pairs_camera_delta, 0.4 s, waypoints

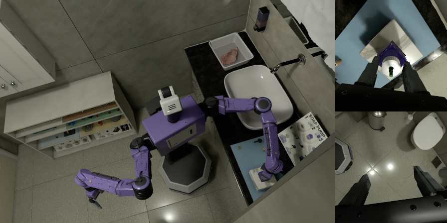R -367 502 1380, 35 74 57, -33 67 -66, 94. L 613 391 1496, 14 48 87, -61 73 -30, 51. Base. Camera 1705, -14 -47 -87

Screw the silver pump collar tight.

R: position x=+0 y=+0 z=+0 | L: position x=+0 y=+0 z=+1 rotation rx=-8.1 ry=-27.1 rz=-49.6
